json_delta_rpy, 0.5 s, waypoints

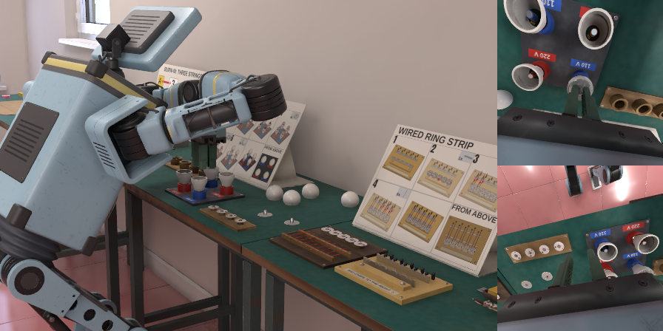R 330 -149 131, 0 1 -100, 7 100 1, 28. L 471 1 84, 0 0 -100, 7 100 0, 8. Base. Camera -726 -1790 603, 58 78 -24, 80 -60 1

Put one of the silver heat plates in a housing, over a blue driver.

{"left": {"position": {"x": 0.1, "y": -0.1, "z": -8.4}, "rotation": {"roll": 0.0, "pitch": 0.1, "yaw": 0.0}, "grip": 0.00}}
